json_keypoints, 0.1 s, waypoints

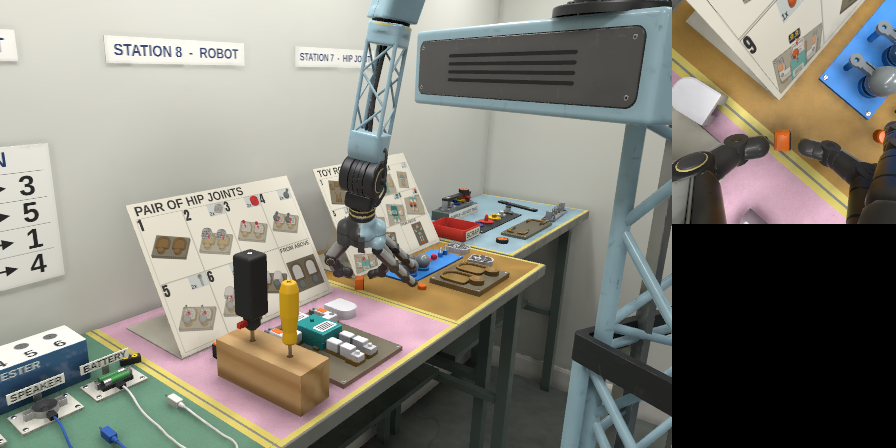R 715 5 33, 29 -15 -94, -47 -88 0, 33, tips 0 -30 158, 30 125 157, 0 27 160, -30 123 158. Camera -384 599 510, 87 -42 -27, -43 -90 1
{"arm": {"points": [679.8, 23.9, 146.2, 727.3, 28.9, 32.9, 702.1, -18.2, 32.9], "thumb": [0.0, -29.7, 157.6], "index": [30.3, 124.7, 156.8], "middle": [0.0, 27.0, 160.3], "ring": [-30.3, 123.2, 158.4]}}

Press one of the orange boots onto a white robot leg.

{"arm": {"points": [679.9, 25.3, 138.7, 727.3, 29.9, 25.3, 702.2, -17.1, 25.5], "thumb": [0.0, -29.9, 157.2], "index": [30.3, 125.6, 156.7], "middle": [0.0, 27.2, 160.7], "ring": [-30.3, 125.5, 156.8]}}
